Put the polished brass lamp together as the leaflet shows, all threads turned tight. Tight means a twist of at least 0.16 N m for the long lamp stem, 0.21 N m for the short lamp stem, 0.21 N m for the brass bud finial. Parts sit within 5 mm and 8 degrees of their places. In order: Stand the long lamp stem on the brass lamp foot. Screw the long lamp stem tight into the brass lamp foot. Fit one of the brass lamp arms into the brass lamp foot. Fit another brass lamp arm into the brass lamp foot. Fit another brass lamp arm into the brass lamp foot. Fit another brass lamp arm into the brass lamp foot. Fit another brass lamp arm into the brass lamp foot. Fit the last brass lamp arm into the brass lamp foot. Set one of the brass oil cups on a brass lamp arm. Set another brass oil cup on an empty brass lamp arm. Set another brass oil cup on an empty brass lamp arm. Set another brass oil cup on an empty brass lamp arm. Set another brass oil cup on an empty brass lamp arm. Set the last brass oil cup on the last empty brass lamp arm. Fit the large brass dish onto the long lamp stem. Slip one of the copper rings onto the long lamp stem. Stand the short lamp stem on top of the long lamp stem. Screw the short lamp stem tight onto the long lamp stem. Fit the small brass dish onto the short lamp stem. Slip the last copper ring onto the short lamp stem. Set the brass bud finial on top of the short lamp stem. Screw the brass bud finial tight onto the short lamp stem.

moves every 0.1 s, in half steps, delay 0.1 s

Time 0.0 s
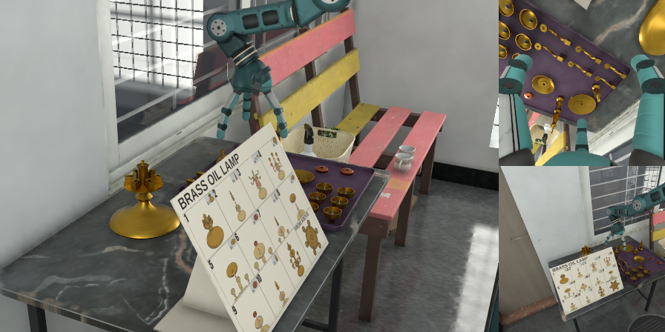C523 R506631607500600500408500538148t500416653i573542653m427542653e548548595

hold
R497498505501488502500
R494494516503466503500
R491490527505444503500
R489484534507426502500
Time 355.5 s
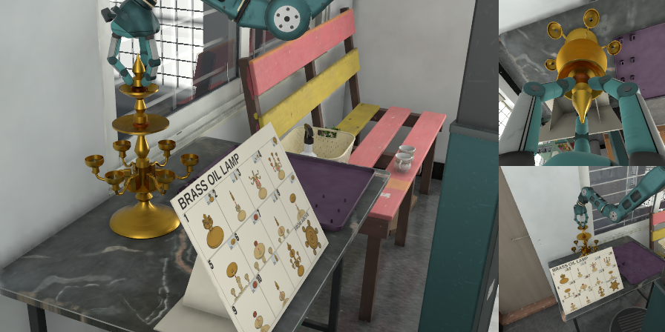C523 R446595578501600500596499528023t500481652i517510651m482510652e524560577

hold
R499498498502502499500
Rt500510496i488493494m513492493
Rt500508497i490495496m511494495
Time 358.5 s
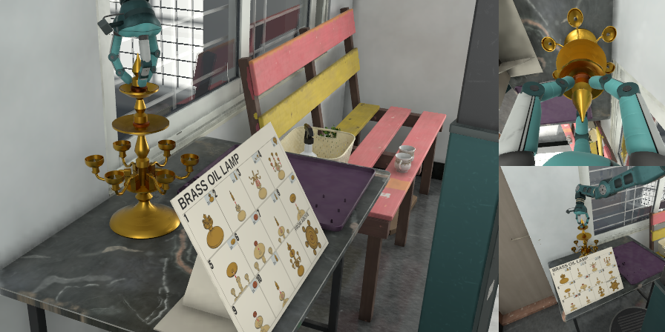C523 R446594578499600501456499590027t500479653i518511653m481511653e504529583

R501500502500588500500t500510495i488493493m512493493
R498500501500610500500t500511495i486492493m514492493
R500500500500618500500t500510496i488493494m511494494
R500498500501618502500t500510496i487492494m512493494
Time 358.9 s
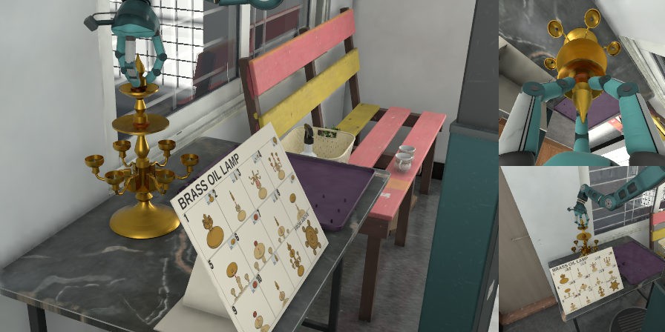C523 R446595578501600502523498597024t500480652i517510652m482510652e513546583

R500498500501620502500t500512495i485491492m514492493
R500500500501618502500
R502498499501608502500i485491492
R502498499501592502500i485491492
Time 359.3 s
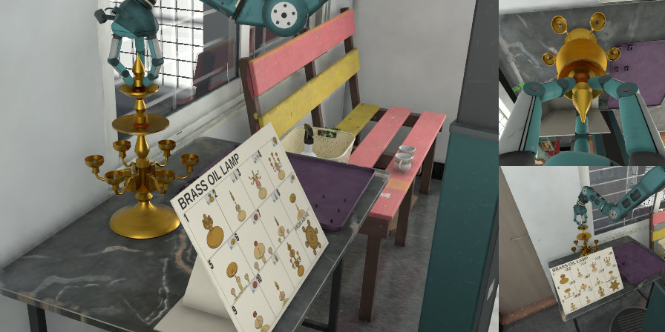C523 R446595578501600501590499544023t500481652i517510652m482510652e523558578

R500498500498556501500
R500498500500520500500
hold
hold
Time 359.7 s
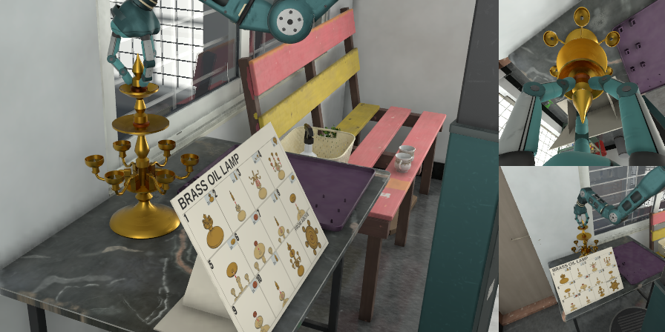C523 R446595578501600501599499511023t500481652i517510652m482510652e525561575

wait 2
R502498499
R502496499
hold
Ri485490492
hold
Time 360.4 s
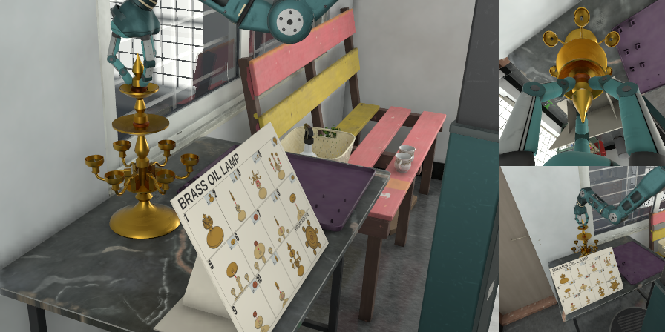C523 R446595578501600501599499512024t500480652i517510652m482510652e525561575

Ri485490492
Rt500506497i492495496m507496496
Rt500501500i499500500m501500500
R502496499500498500500t500499500i501500500m499500500
Rt500499500i501501500m499501500
R502498499500484500500t500498499i501501499m498501499
R502500499500456500500t500498499i502501499m498501499
R502500499500426500500t500495500i504502499m497502500
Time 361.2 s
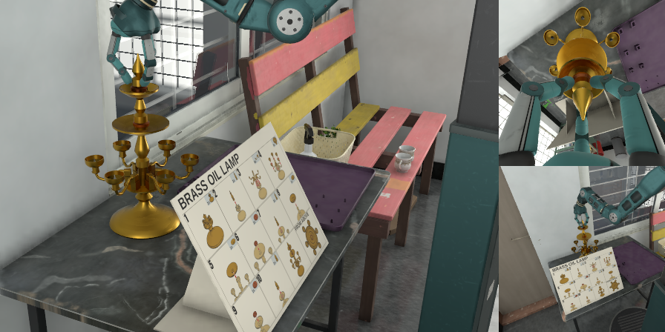C523 R446594578501600501599499517029t500478652i520512653m481511652e525561575

R501500502500402500500i504502500m497502501
R499500503499386498500
R499500503499382498500i501500501
R498500501498382501500
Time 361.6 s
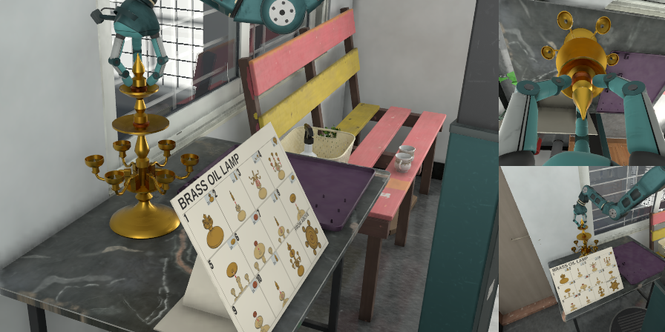C523 R447594578501600502566498575037t500473652i524514652m477513652e520556580

R498500501498380501500
R500498500499390498500
R499498498499410498500
R499500498500428500500
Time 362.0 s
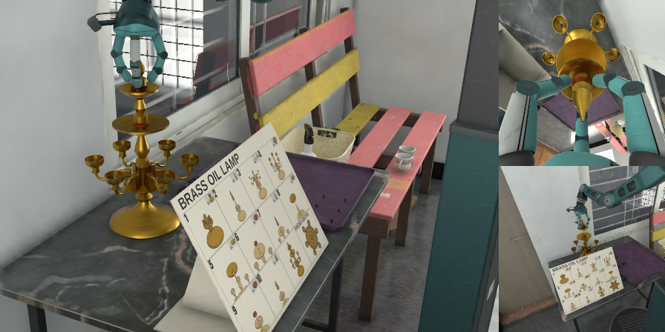C523 R446594578499600501485499599037t500473652i524514653m477513652e509540583

R502500499500456500500
R502500499500482500500
hold
R501500502
